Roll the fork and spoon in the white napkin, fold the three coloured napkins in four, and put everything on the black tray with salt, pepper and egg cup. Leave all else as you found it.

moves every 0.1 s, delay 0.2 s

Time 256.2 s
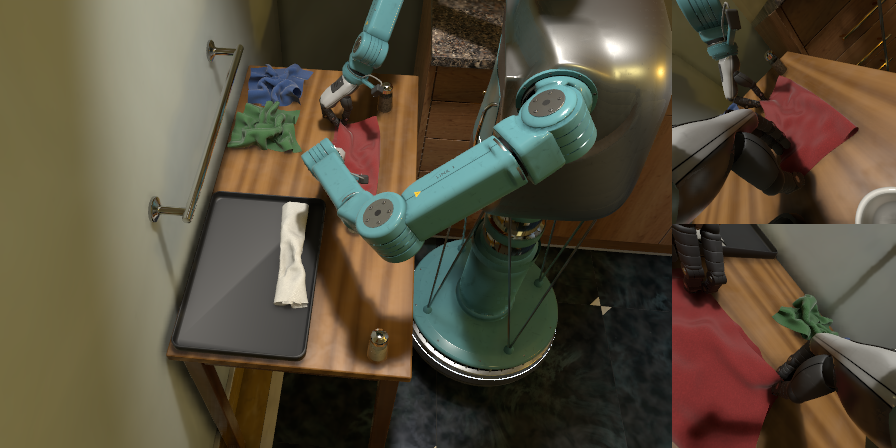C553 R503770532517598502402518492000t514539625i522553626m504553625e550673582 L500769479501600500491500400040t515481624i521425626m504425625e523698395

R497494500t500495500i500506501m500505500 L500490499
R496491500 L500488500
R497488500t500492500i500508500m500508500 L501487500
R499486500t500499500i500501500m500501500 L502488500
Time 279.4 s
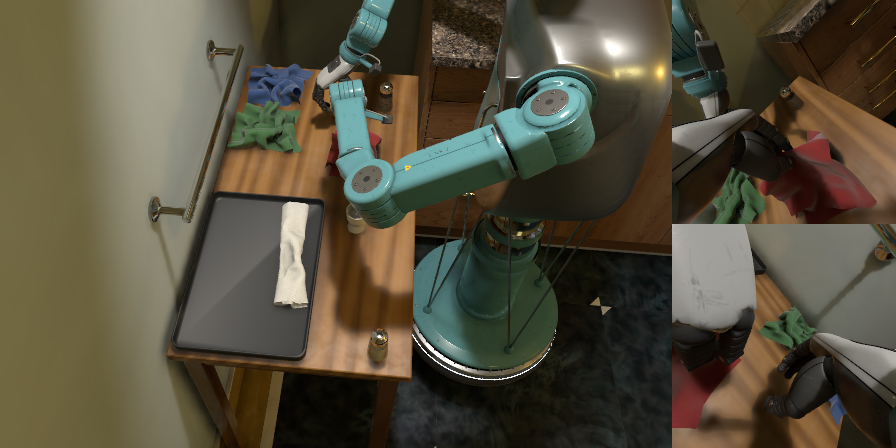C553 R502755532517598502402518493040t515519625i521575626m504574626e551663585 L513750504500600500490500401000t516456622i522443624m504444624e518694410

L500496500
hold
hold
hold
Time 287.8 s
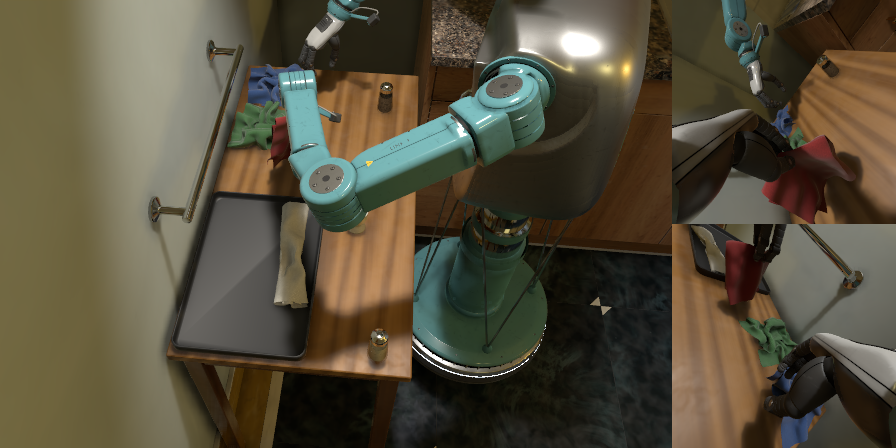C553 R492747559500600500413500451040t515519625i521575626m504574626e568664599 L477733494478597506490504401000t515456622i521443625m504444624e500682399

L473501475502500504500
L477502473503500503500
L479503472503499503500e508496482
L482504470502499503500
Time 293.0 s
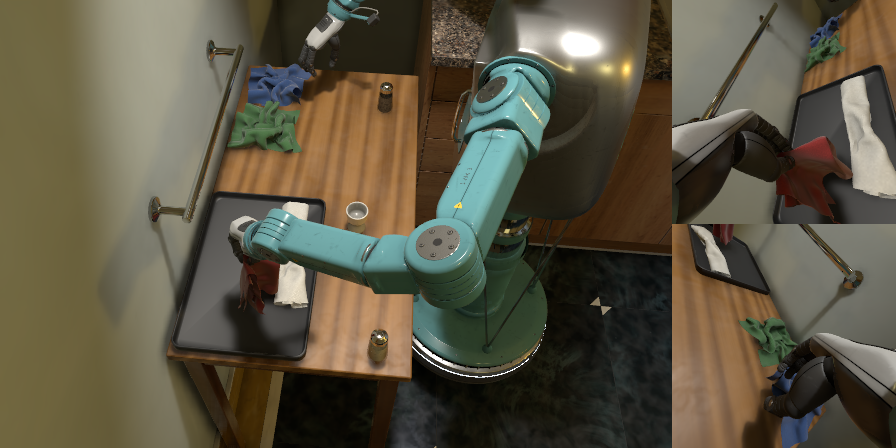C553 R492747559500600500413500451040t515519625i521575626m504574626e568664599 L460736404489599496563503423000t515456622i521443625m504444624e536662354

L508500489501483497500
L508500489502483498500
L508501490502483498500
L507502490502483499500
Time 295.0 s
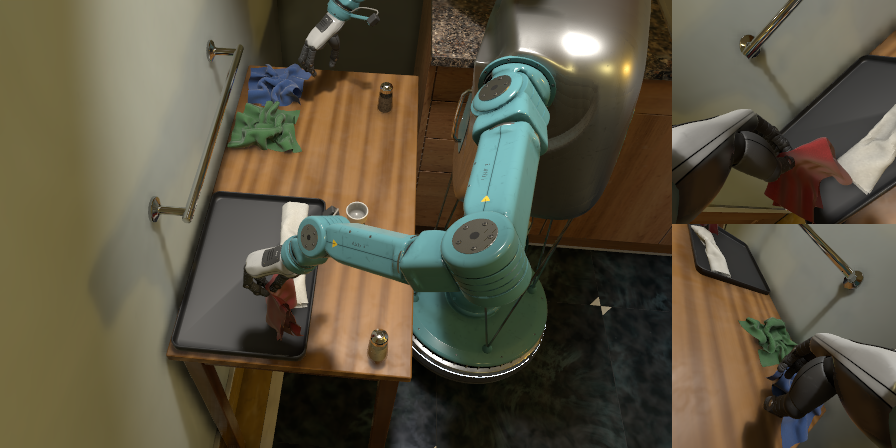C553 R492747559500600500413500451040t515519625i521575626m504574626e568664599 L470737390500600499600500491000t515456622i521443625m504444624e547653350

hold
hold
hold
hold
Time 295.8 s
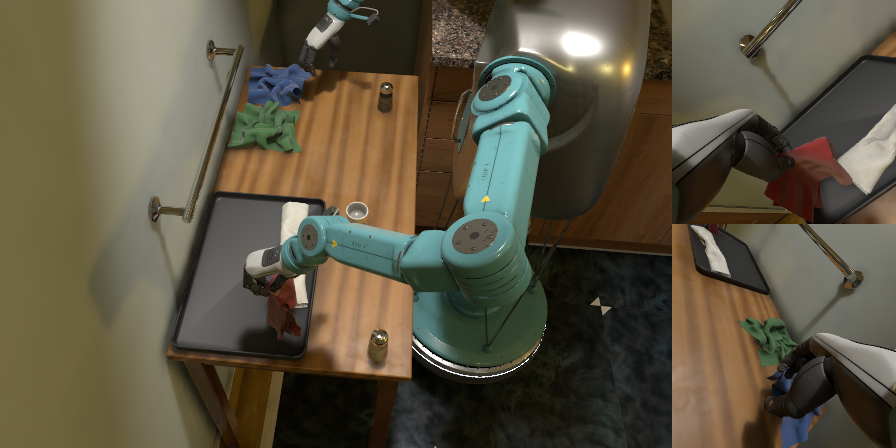C553 R492747559500600500413500451040t515519625i521575626m504574626e568664599 L470737390500600499600500491000t515456622i521443625m504444624e547653350

hold
hold
hold
hold
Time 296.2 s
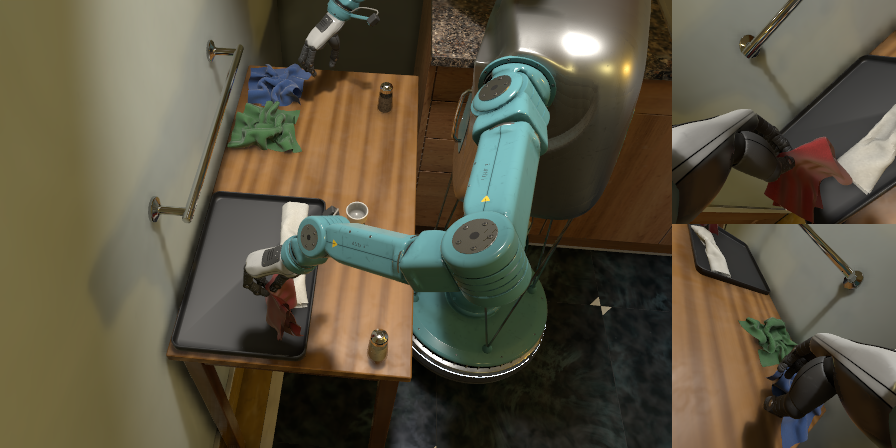C553 R492747559500600500413500451040t515519625i521575626m504574626e568664599 L470737390500600499600500491000t515456622i521443625m504444624e547653350

hold
hold
hold
hold
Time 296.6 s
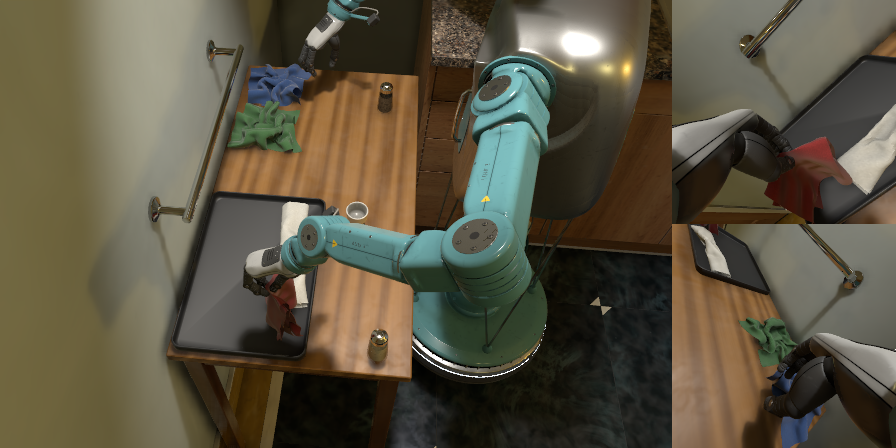C553 R492747559500600500413500451040t515519625i521575626m504574626e568664599 L470737390500600499600500491000t515456622i521443625m504444624e547653350

hold
hold
hold
hold
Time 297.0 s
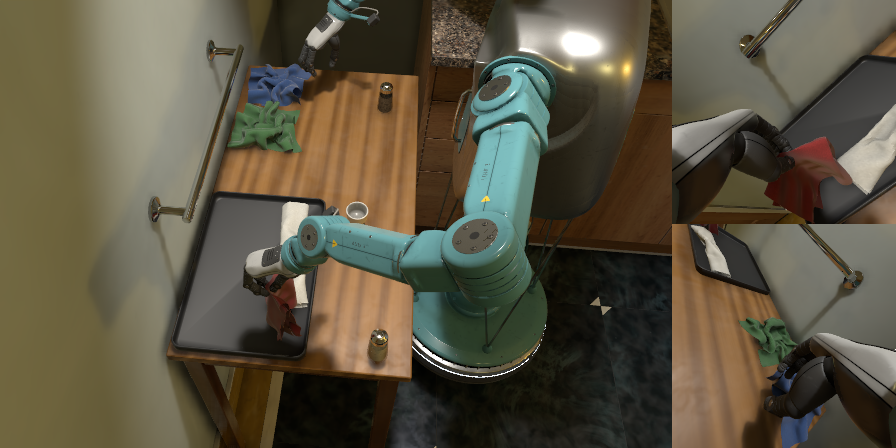C553 R492747559500600500413500451040t515519625i521575626m504574626e568664599 L470737390500600499600500491000t515456622i521443625m504444624e547653350

hold
hold
hold
hold
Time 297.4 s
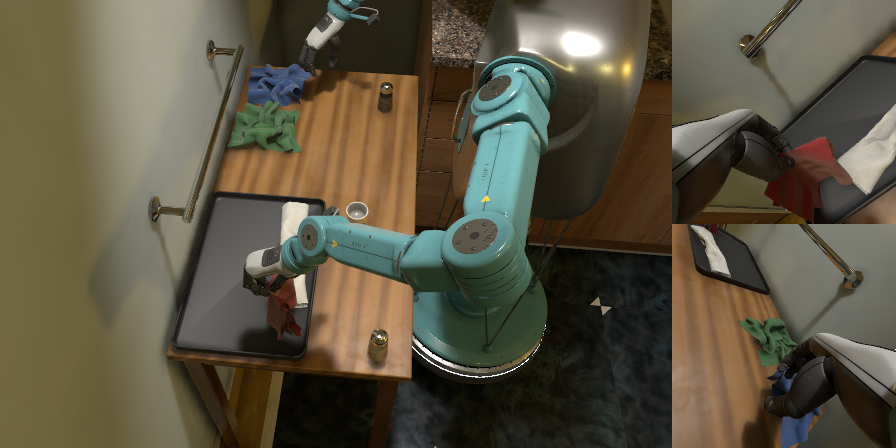C553 R492747559500600500413500451040t515519625i521575626m504574626e568664599 L470737390500600499600500491000t515456622i521443625m504444624e547653350

hold
hold
hold
hold
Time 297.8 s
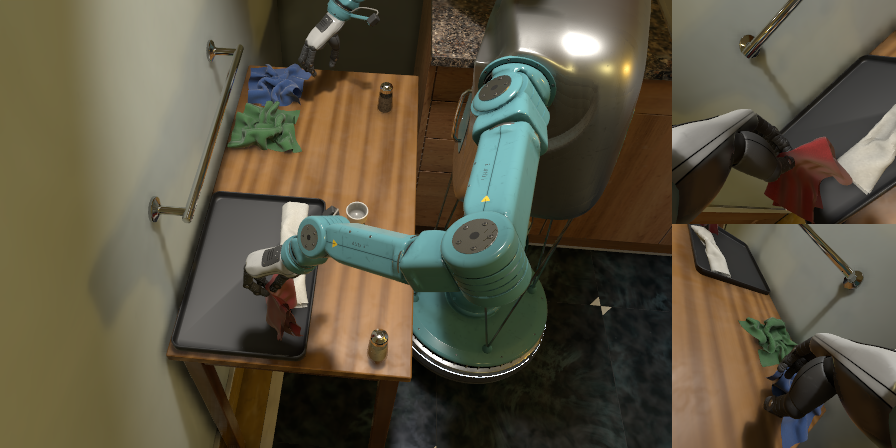C553 R492747559500600500413500451040t515519625i521575626m504574626e568664599 L470737390500600499600500491000t515456622i521443625m504444624e547653350

hold
hold
hold
hold
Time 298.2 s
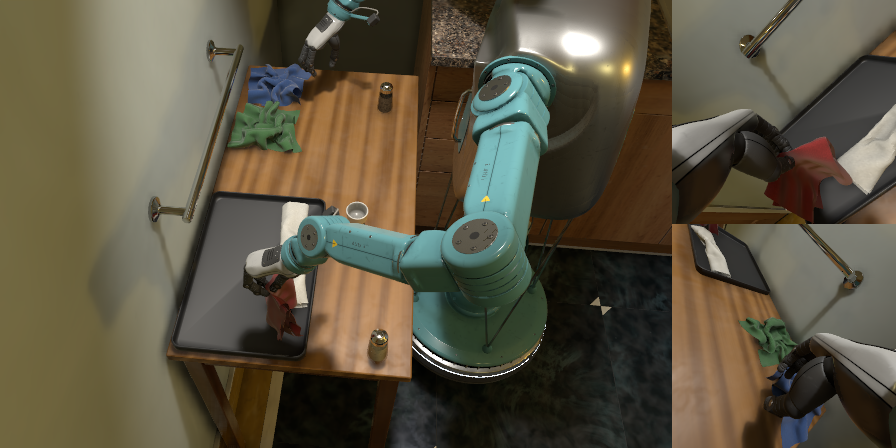C553 R492747559500600500413500451040t515519625i521575626m504574626e568664599 L470737390500600499600500491000t515456622i521443625m504444624e547653350

hold
hold
hold
hold
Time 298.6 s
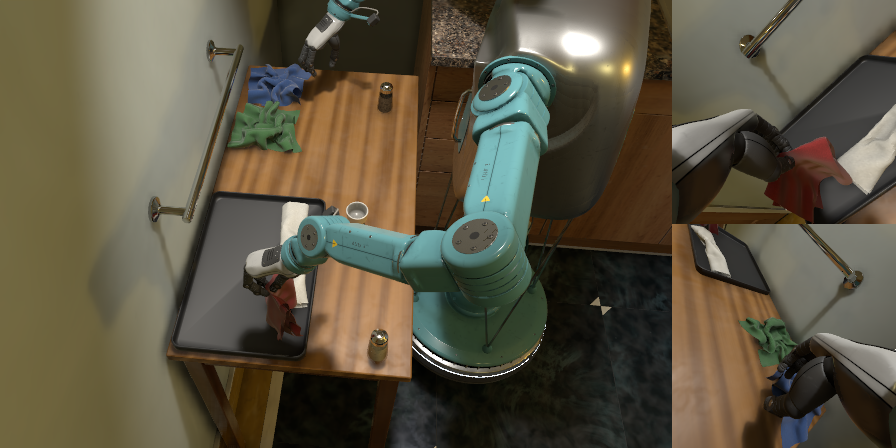C553 R492747559500600500413500451040t515519625i521575626m504574626e568664599 L470737390500600499600500491000t515456622i521443625m504444624e547653350

hold
hold
hold
hold
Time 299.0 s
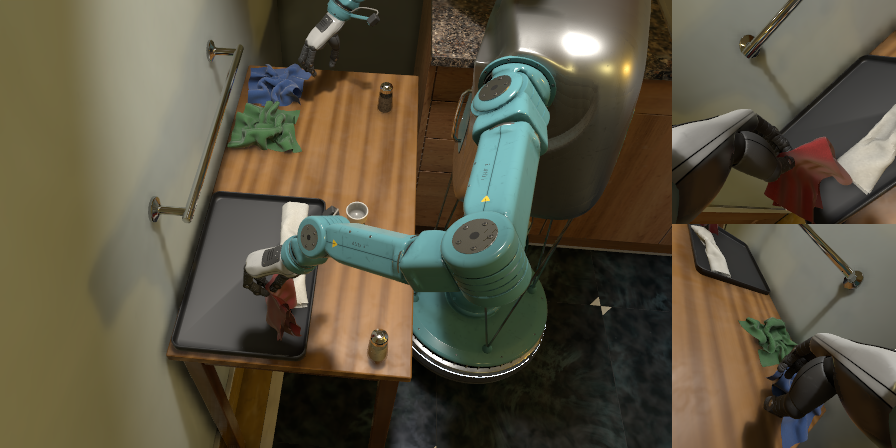C553 R492747559500600500413500451040t515519625i521575626m504574626e568664599 L470737390500600499600500491000t515456622i521443625m504444624e547653350

hold
hold
hold
hold
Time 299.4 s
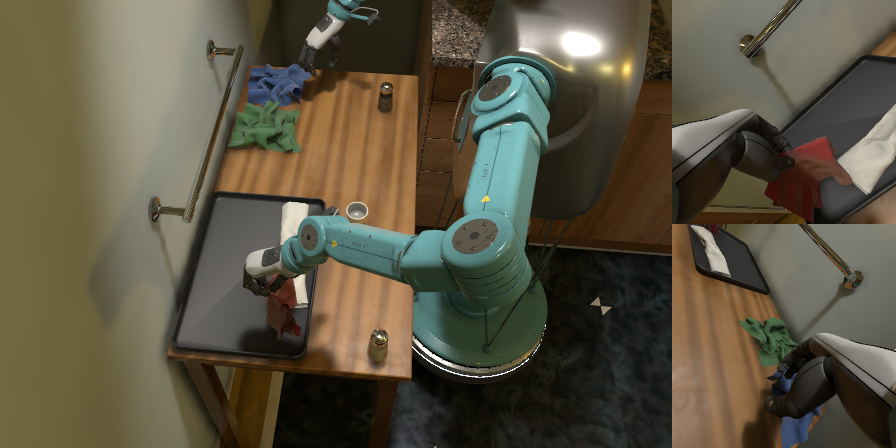C553 R492747559500600500413500451040t515519625i521575626m504574626e568664599 L470737390500600499600500491000t515456622i521443625m504444624e547653350

hold
hold
hold
hold
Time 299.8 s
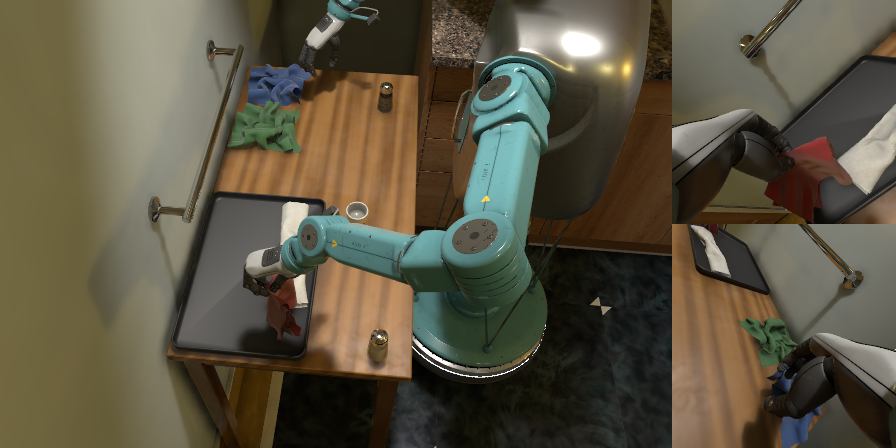C553 R492747559500600500413500451040t515519625i521575626m504574626e568664599 L470737390500600499600500491000t515456622i521443625m504444624e547653350

hold
hold
hold
hold
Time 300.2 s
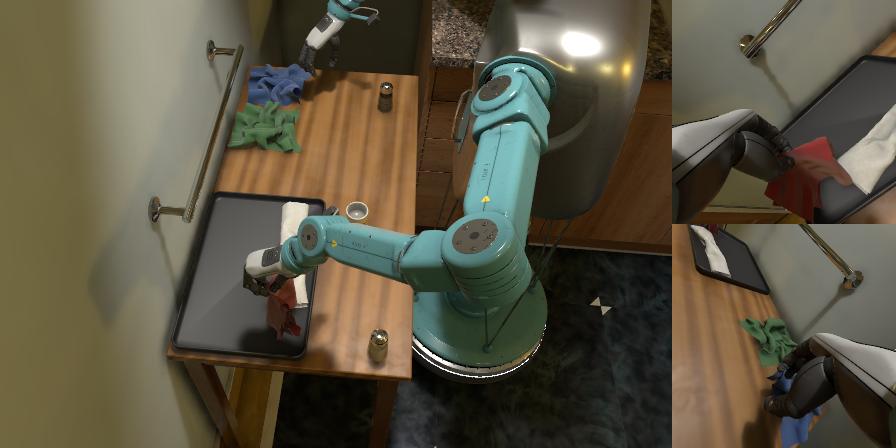C553 R492747559500600500413500451040t515519625i521575626m504574626e568664599 L470737390500600499600500491000t515456622i521443625m504444624e547653350

hold
hold
hold
hold
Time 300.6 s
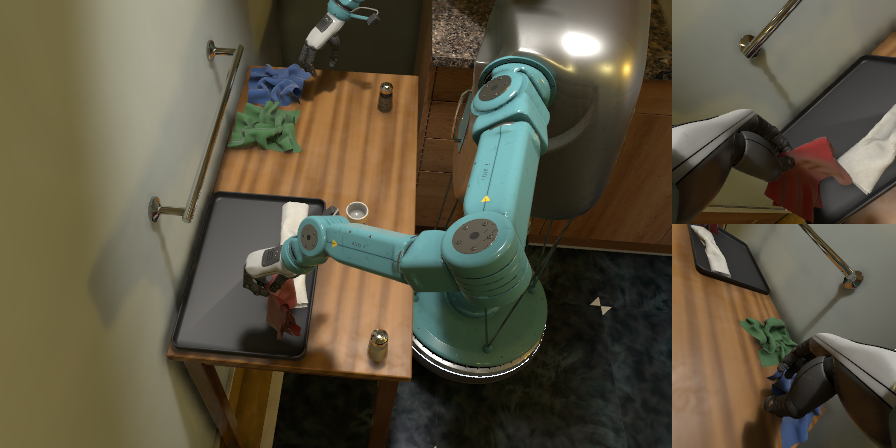C553 R492747559500600500413500451040t515519625i521575626m504574626e568664599 L470737390500600499600500491000t515456622i521443625m504444624e547653350

hold
hold
hold
hold
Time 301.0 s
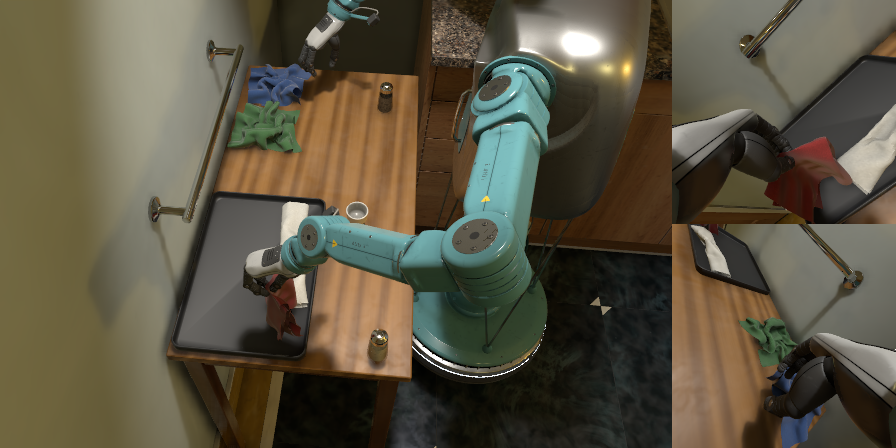C553 R492747559500600500413500451040t515519625i521575626m504574626e568664599 L470737390500600499600500491000t515456622i521443625m504444624e547653350

hold
hold
hold
hold
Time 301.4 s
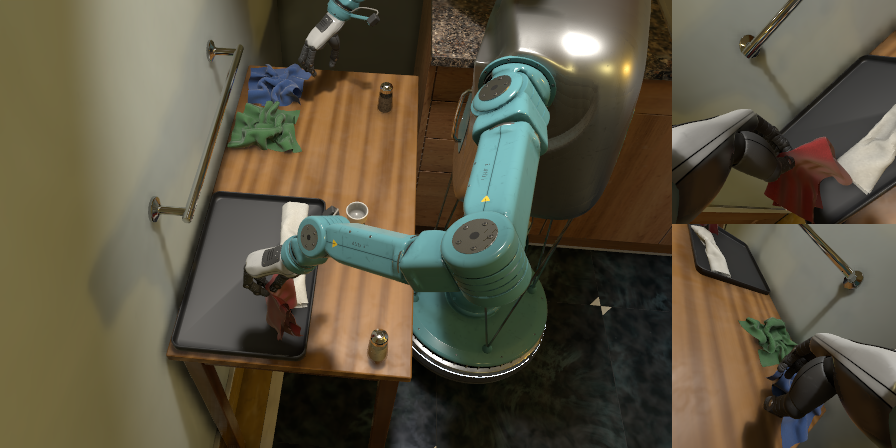C553 R492747559500600500413500451040t515519625i521575626m504574626e568664599 L470737390500600499600500491000t515456622i521443625m504444624e547653350

hold
hold
hold
hold
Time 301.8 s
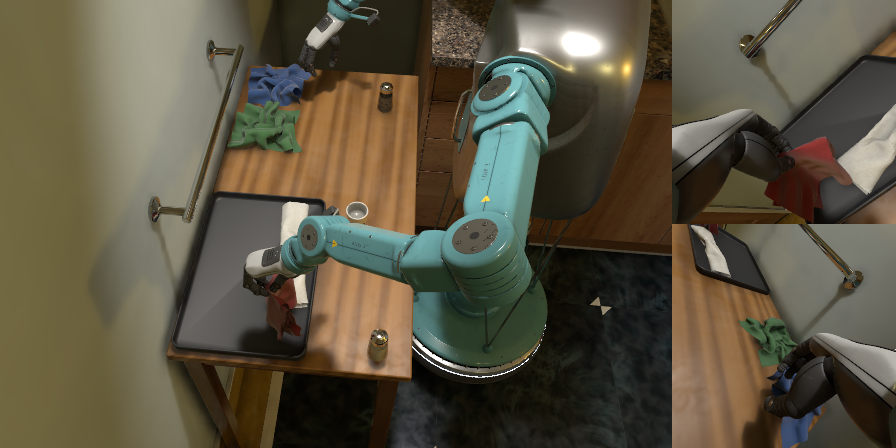C553 R492747559500600500413500451040t515519625i521575626m504574626e568664599 L470737390500600499600500491000t515456622i521443625m504444624e547653350

hold
hold
hold
hold
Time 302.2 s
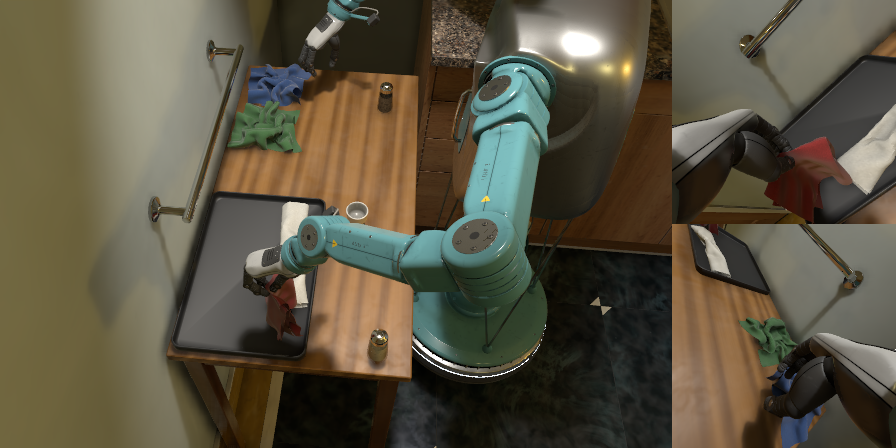C553 R492747559500600500413500451040t515519625i521575626m504574626e568664599 L470737390500600499600500491000t515456622i521443625m504444624e547653350

hold
hold
hold
hold
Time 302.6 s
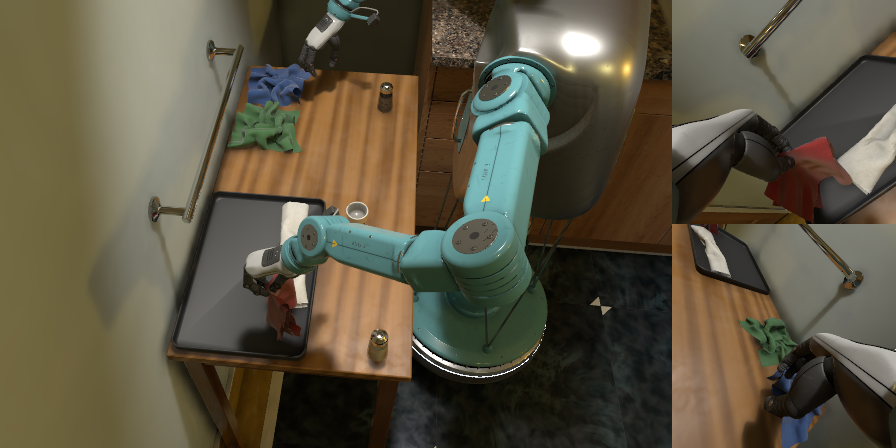C553 R492747559500600500413500451040t515519625i521575626m504574626e568664599 L470737390500600499600500491000t515456622i521443625m504444624e547653350

hold
hold
hold
hold
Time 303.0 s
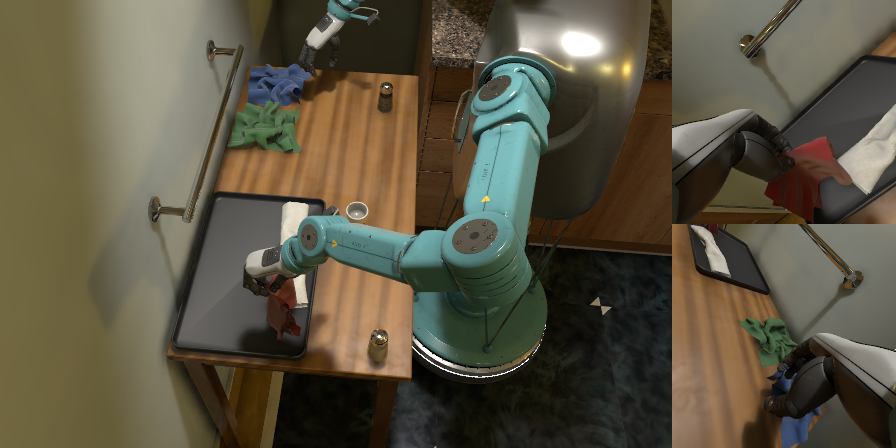C553 R492747559500600500413500451040t515519625i521575626m504574626e568664599 L470737390500600499600500491000t515456622i521443625m504444624e547653350

hold
hold
hold
hold
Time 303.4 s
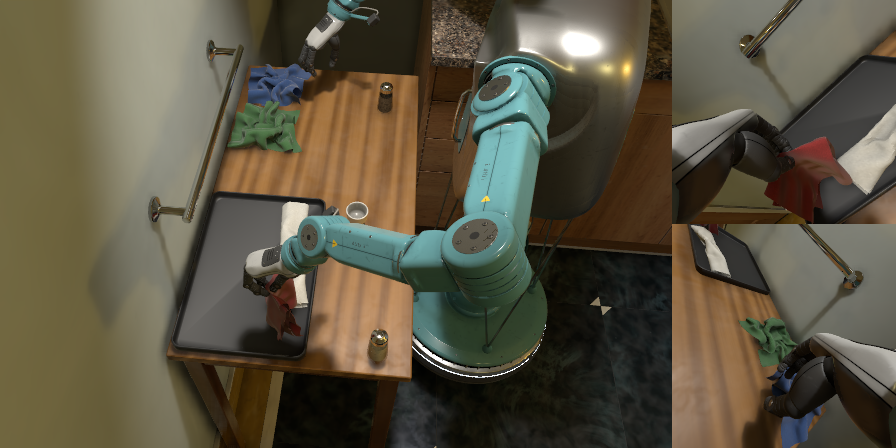C553 R492747559500600500413500451040t515519625i521575626m504574626e568664599 L470737390500600499600500491000t515456622i521443625m504444624e547653350

hold
hold
hold
hold
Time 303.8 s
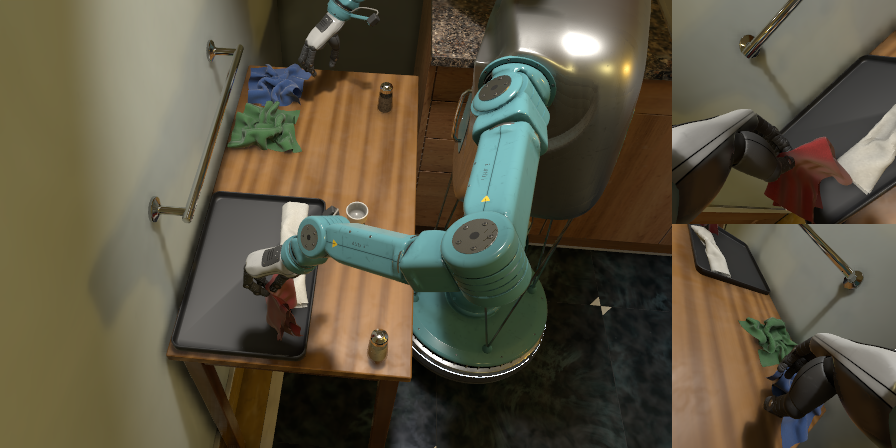C553 R492747559500600500413500451040t515519625i521575626m504574626e568664599 L470737390500600499600500491000t515456622i521443625m504444624e547653350

hold
hold
hold
hold
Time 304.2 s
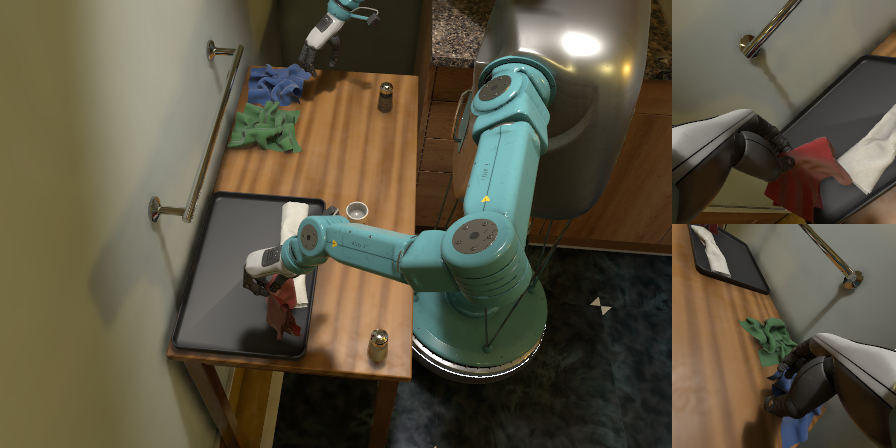C553 R492747559500600500413500451040t515519625i521575626m504574626e568664599 L470737390500600499600500491000t515456622i521443625m504444624e547653350

hold
hold
hold
hold
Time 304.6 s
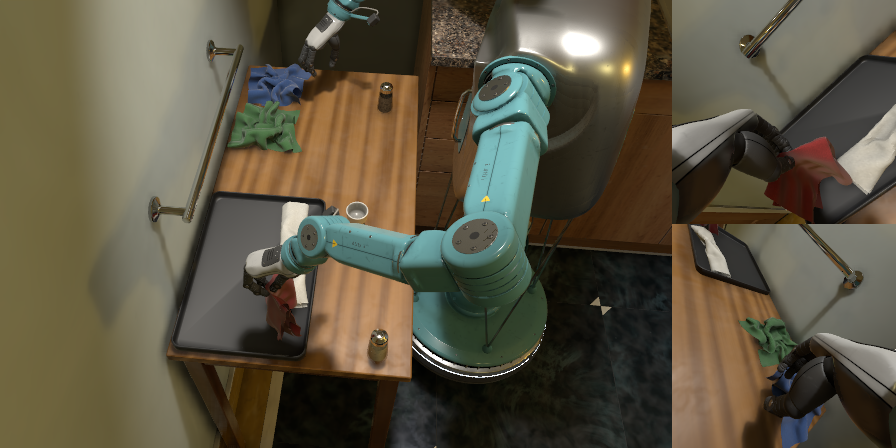C553 R492747559500600500413500451040t515519625i521575626m504574626e568664599 L470737390500600499600500491000t515456622i521443625m504444624e547653350

hold
hold
hold
hold
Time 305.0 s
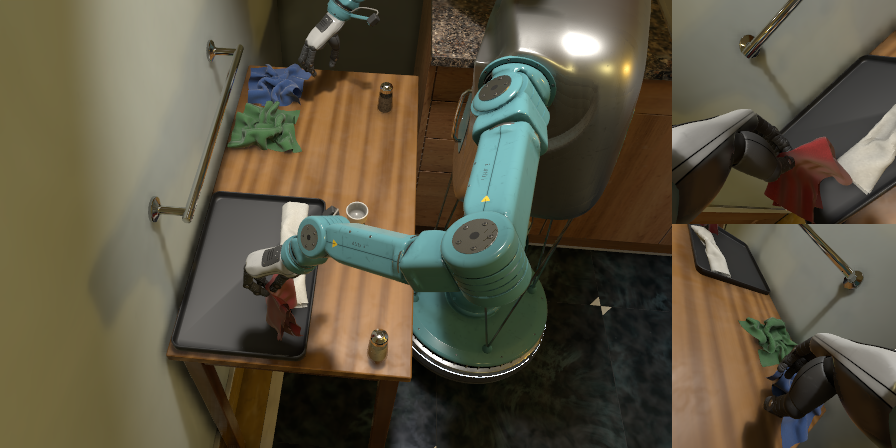C553 R492747559500600500413500451040t515519625i521575626m504574626e568664599 L470737390500600499600500491000t515456622i521443625m504444624e547653350

hold
hold
hold
hold
